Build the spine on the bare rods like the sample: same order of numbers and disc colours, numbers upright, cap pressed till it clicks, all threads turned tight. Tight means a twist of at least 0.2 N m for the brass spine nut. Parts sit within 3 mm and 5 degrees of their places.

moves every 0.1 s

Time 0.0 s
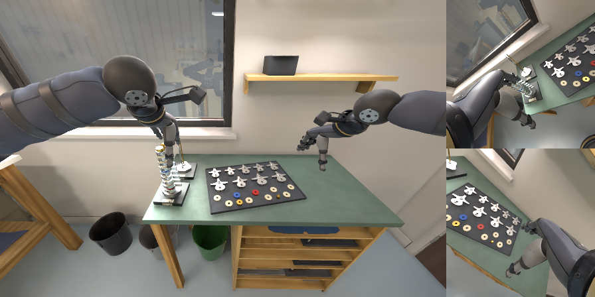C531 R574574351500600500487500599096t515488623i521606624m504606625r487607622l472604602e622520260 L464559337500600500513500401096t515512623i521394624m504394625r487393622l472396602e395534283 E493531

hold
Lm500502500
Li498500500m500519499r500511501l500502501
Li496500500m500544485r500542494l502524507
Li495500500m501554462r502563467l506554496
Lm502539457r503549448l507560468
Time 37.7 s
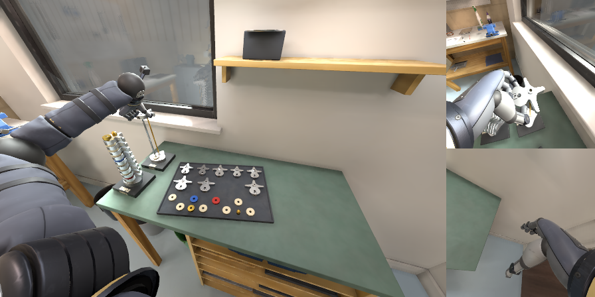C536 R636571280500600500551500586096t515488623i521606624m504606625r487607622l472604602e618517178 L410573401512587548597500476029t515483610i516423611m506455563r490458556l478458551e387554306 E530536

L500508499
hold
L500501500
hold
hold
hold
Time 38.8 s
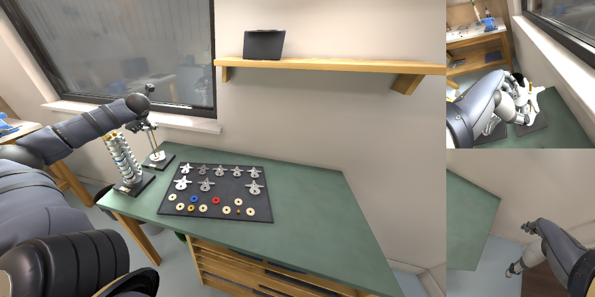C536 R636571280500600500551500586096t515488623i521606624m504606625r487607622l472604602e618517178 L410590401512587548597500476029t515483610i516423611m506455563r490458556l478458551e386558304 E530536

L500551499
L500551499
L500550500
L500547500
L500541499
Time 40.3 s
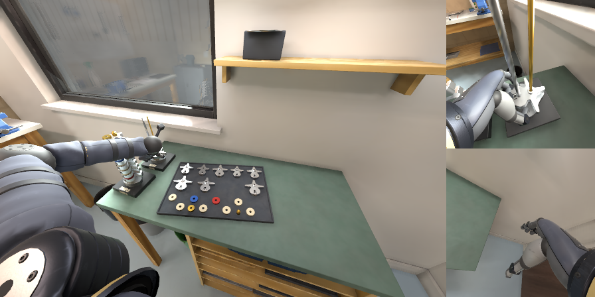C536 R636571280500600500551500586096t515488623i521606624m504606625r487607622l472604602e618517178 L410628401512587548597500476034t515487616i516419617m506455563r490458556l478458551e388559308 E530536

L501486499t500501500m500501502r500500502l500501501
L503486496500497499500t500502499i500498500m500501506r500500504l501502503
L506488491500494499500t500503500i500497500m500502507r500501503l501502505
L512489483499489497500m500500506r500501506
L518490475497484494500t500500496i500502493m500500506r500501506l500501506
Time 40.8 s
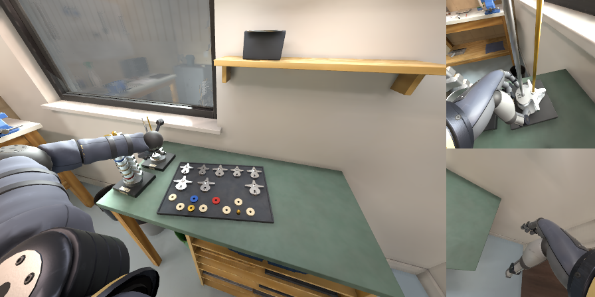C536 R636571280500600500551500586096t515488623i521606624m504606625r487607622l472604602e618517178 L413621396510587549599497486038t516489616i515416617m506457570r490459561l479460555e388559307 E530536

L526491469494479489500t501491490i501510491m500499504r500501505
L534494466492476483500t500496499i500503500m500500502r500500502l500500502
L542498466490476481500t499500497i500501497r500500501
L548503467489476481500t500499496i500501496
L552506467488476485500t500498495i500502496
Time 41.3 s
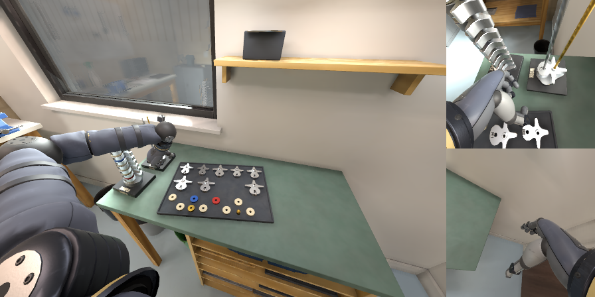C536 R636571280500600500551500586096t515488623i521606624m504606625r487607622l472604602e618517179 L430619380515590542593473525030t516485610i516423610m506457574r490460566l478461559e392556313 E530536

L555507468487476490500t501497497i501503499
L556508467487477497500i500504499
L556509467488477504500t500494499i501508498m500500497r500500497l501500498
L557509466490476511500t500499500i500501500m500499500r499500500l501500500e559494537
L557509466492475516500i499498501m500500501r500500501l500500501
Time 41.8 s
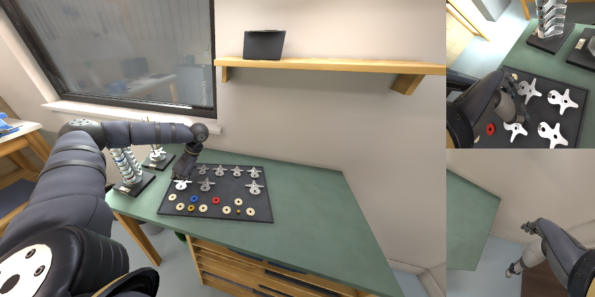C536 R636571280500600500551500586096t515488623i521606624m504606625r487607622l472604602e618517178 L459623362505596528570477567021t516479606i517430606m506457573r490460565l479461558e414553330 E530536

L556510466495475519500i499496501
L554512466496475518500
L546512470498478513500
L536511476499481507500
L524509483499486503500
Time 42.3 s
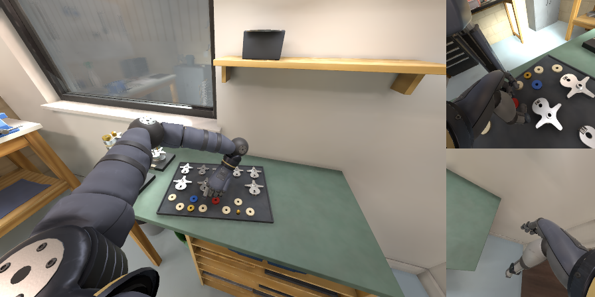C536 R636572280500600500551500586096t515488623i521606624m504606625r487607622l472604602e618517178 L486629343465593513535499594024t516481606i516426608m506457574r490460566l478461560e445558340 E530536

L515506489500491500500
L508504494500495499500
hold
hold
L500500500
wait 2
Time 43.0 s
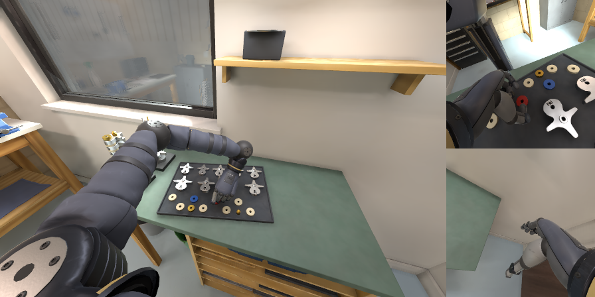C536 R636571280500600500551500586096t515488623i521606624m504606625r487607622l472604602e618517178 L491631340464593510526500597024t516481606i516426608m506457574r490460566l478461560e448560340 E530536

hold
L501510498
L501519496
L501520497e506506500
R500500500 L501515499t500496500i500504500
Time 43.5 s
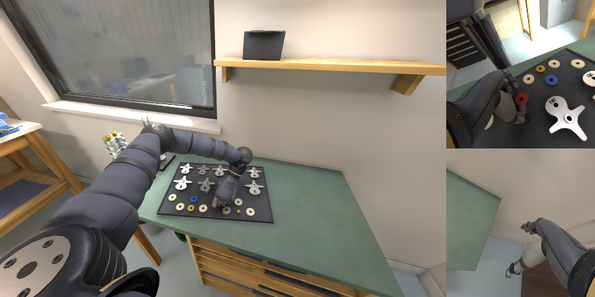C536 R636572280500600500551500586096t515488623i521606624m504606625r487607622l472604602e618517178 L491638339464593510526500597024t516480606i516426608m506457574r490460566l478461560e450563340 E530536

L500510499t501489500i501510500
L499505500t500498500i500502500m500500499r500500499
Lt501500500i500502500m500499500r499500500
L500500500t500503499i501502499
Lt500498499i501506498m500500498r500500498l501500498
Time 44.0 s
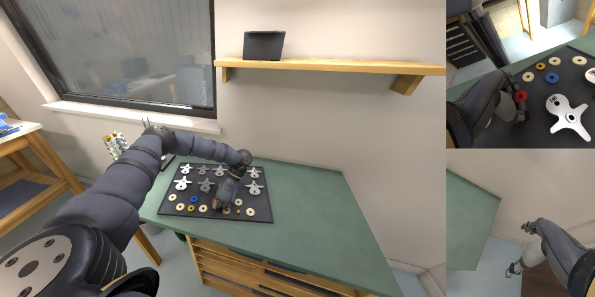C536 R636572280500600500551500586096t515488623i521606624m504606625r487607622l472604602e618517178 L491640339464593510526500597017t517476606i517432607m506456574r490460566l478461560e451564340 E530536

Lt500496499i501506498m500500497r500500497
L500500500t500498501i499499501m500500501r500500501l500500501
Lt500498500i500502500m500500501r500500501l500500501
Lt500496498i501505498m500500499r500499498l500500499
Lt500494498i501508497m500500497r500500497
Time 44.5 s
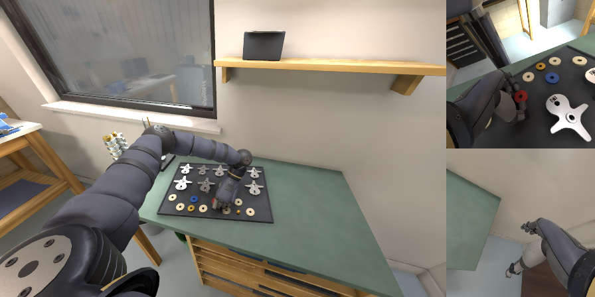C536 R636572280500600500551500586096t515488623i521606624m504606625r487607622l472604602e618517178 L491640339464593510526500597015t518475606i517433607m506456572r490459564l478461558e451564340 E530536

Lm500500497r500500497l501499497
Lt500493498i502509497m500500497r500500497
L500499500t500493497m500500497l501499498
L500490500m500500497r500500497l500500498
L499482500
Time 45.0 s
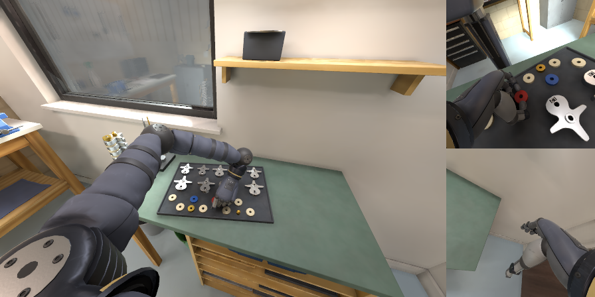C536 R636572280500600500551500586096t515488623i521606624m504606625r487607622l472604602e618517178 L491639339464593510526500597015t518475607i518433608m506456568r490459560l479460555e450563340 E530536

L499482501500501500500i501509496m500500497r500499497l500500498
L498487502500502500500
L494491508500506500500m500500497r500499498l500499498
L488494514501512500500
L482493522503518498500
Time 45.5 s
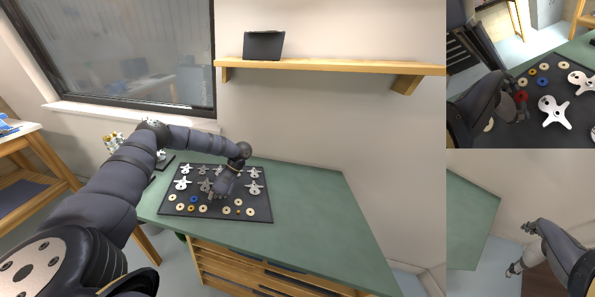C536 R636572280500600500551500586096t515488623i521606624m504606625r487607622l472604602e618517178 L488632343466593514536499593015t518475607i518433608m506456564r490458557l478459552e448559340 E530536

L476490529506523495500m500499499r500499499l500499499
L470486535508528493500
L466481540510531493500
L465476543510530496500
L465471544509529499500
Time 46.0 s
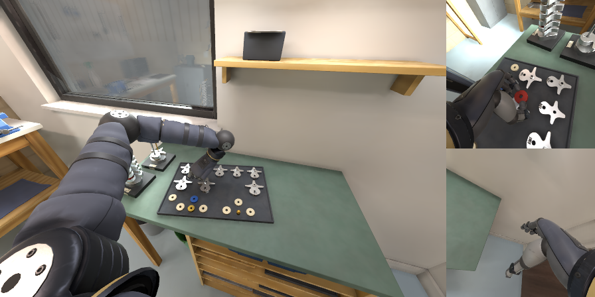C536 R636572280500600500551500586096t515488623i521606624m504606625r487607622l472604602e618517178 L472622366492591542579481558015t518475607i518433608m506455563r490458556l478458551e430551336 E530536

L466467544506528502500e465484485
L467465543503526505500e473484486
L467462541500524508500
L466459539498522509500
L464456534497521508500
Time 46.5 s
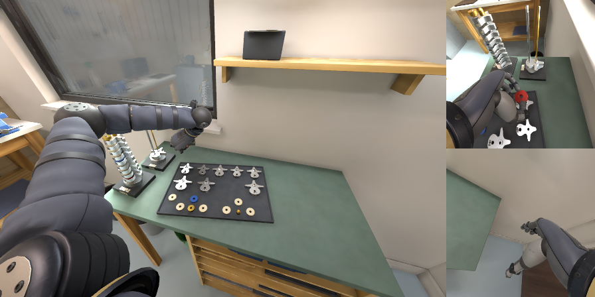C536 R636572280500600500551500586096t515488623i521606624m504606625r487607622l472604602e618517178 L453601388503590543598489516015t518475607i518433608m506455563r490458556l478458551e414544329 E530536

L462454529497520508500
L461451522498517507500
L460451516498515505500
L456455512498514504500
L451462510499513503500
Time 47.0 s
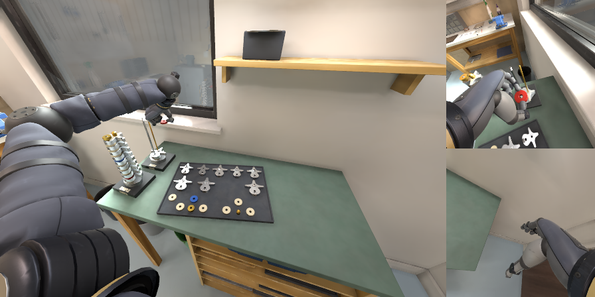C536 R636572280500600500551500586096t515488623i521606624m504606625r487607622l472604602e618517178 L431575398507593537599499485015t518475607i518433608m506455563r490458556l478458551e401542319 E530536

L448473507500510502500
L450484505500508501500
L461493503500506501500
L474498502
L487501501500501501500
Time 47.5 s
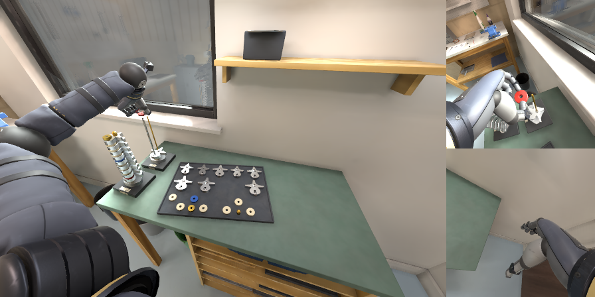C536 R636571280500600500551500586096t515488623i521606624m504606625r487607622l472604602e619517178 L411569400510593536597500474015t518475607i518433608m506455563r490458556l478458551e391549310 E530536

L496500500
L499500500
hold
hold
Lt498493497r500499500
hold
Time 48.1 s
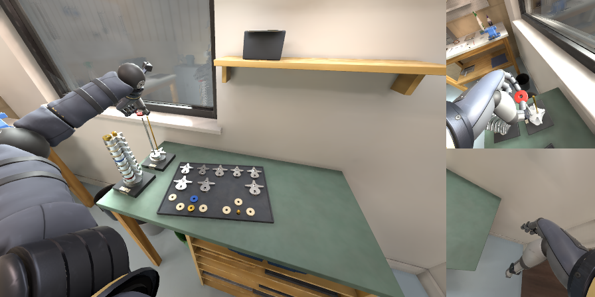C536 R636572280500600500551500586096t515488623i521606624m504606625r487607622l472604602e618517178 L409570400509593536597500474015t517474607i518433608m506455563r490457556l478458551e390550310 E530536

hold
L501505499
L501509499
L501511500
L500511500
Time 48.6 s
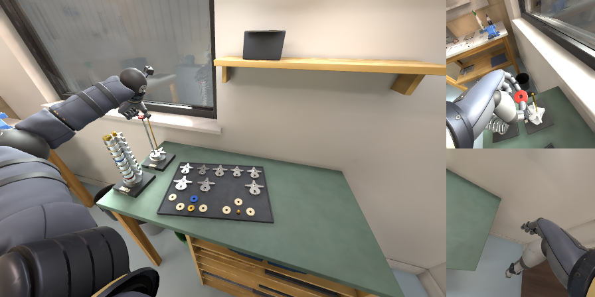C536 R636572280500600500551500586096t515488623i521606624m504606625r487607622l472604602e618517178 L410573400509593536597500474015t516474607i518433608m506455563r490457556l478458551e390551309 E530536

L500515500
L500520500
L500529500
L500538500
L500546500
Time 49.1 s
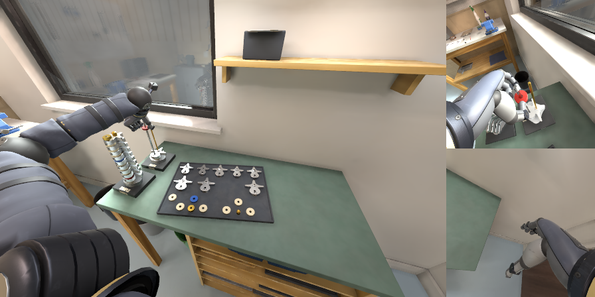C536 R636572280500600500551500586096t515488623i521606624m504606625r487607622l472604602e618517178 L410586400509593536597501474015t516474607i518433608m506455563r490457556l478458551e388555308 E530536

L500551499
L500552499
L500551500
L500548500
L500543500
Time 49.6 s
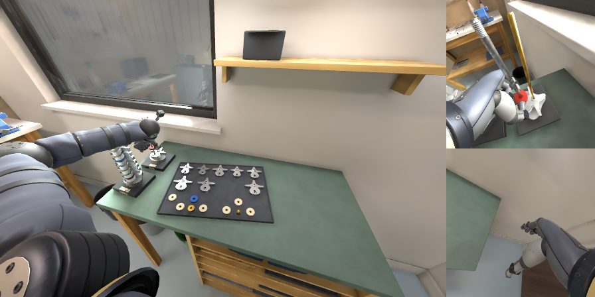C536 R636572280500600500551500586096t515488623i521606624m504606625r487607622l472604602e618517178 L410617400509593536597501474015t516474607i518433608m506455563r490457556l478458551e388558308 E530536

L500531500
L500520500t501495498i501507497
L500510500t500498499i500502499
L500504499t500501500i500499500
Lt499502500i500498500
